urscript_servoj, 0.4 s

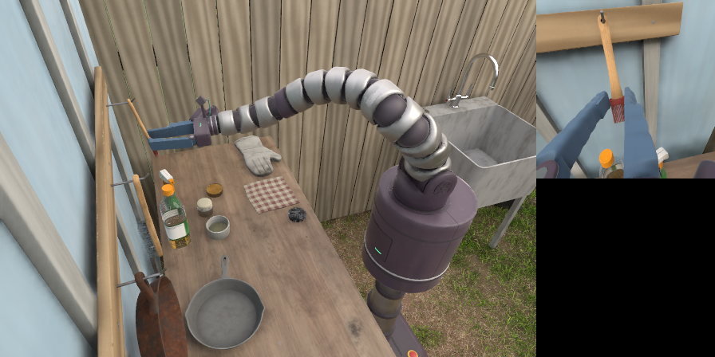R joints 1 16 36 16 88 13 29, 781 -395 1317, 99 -12 -8, -12 -99 5, 34. Torso joints 391. Camera 718 632 1967, -23 -72 -65, -95 30 0
servoj([0.0152, 0.2809, 0.6321, 0.2838, 1.5343, 0.2257, 0.5018])
rq_move(180)
set_torso([0.391])

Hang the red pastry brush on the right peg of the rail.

servoj([-0.0019, 0.3467, 0.5839, 0.2670, 1.8158, 0.2990, 0.4527])
rq_move(201)
